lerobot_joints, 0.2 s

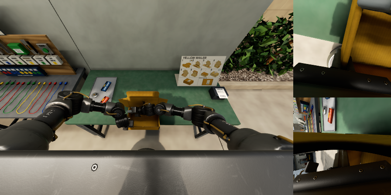R joints 42 10 -87 75 -15 -10 111, 465 140 96, 21 80 -56, 25 -59 -77, 0. L joints 56 21 -111 99 -56 -46 -20, 375 148 23, 18 0 -98, -1 -100 0, 9. Torso joints 907. Base. Head 0 56. Camera 118 -1 811, 56 0 -83, 0 -100 0
{"right_j1.pos": 42.1, "right_j2.pos": 9.6, "right_j3.pos": -87.5, "right_j4.pos": 74.8, "right_j5.pos": -15.3, "right_j6.pos": -9.5, "right_j7.pos": 111.2, "right_grip.pos": 0, "left_j1.pos": 56.4, "left_j2.pos": 21.4, "left_j3.pos": -111.5, "left_j4.pos": 98.7, "left_j5.pos": -55.6, "left_j6.pos": -45.5, "left_j7.pos": -19.6, "left_grip.pos": 8, "t1.pos": 907.4, "forward.pos": 0.0, "left.pos": 0.0, "turn_left.pos": 0.0, "pan.pos": -0.1, "tilt.pos": 56.0}

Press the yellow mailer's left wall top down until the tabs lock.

{"right_j1.pos": 41.9, "right_j2.pos": 9.0, "right_j3.pos": -87.3, "right_j4.pos": 73.4, "right_j5.pos": -16.3, "right_j6.pos": -9.6, "right_j7.pos": 111.0, "right_grip.pos": 0, "left_j1.pos": 56.3, "left_j2.pos": 21.3, "left_j3.pos": -111.6, "left_j4.pos": 98.3, "left_j5.pos": -55.3, "left_j6.pos": -45.3, "left_j7.pos": -20.0, "left_grip.pos": 7, "t1.pos": 906.5, "forward.pos": 0.0, "left.pos": 0.0, "turn_left.pos": 0.0, "pan.pos": 0.0, "tilt.pos": 56.0}
